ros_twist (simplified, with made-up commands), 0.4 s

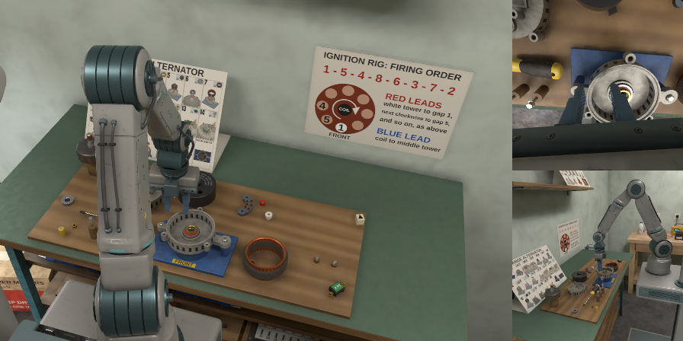R 437 74 129, 0 0 -100, 17 -99 0, 34. Base. Camera -416 -314 1087, 73 17 -67, 26 -96 4

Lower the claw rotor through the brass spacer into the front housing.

twist: {linear: {x: 0.104, y: 0.196, z: 0.040}, angular: {x: -0.01, y: 0.00, z: -0.04}}
gripper: {position: 0.034}
cmd_vel: {linear: {x: 0.000, y: 0.000}, angular: {z: 0.000}}
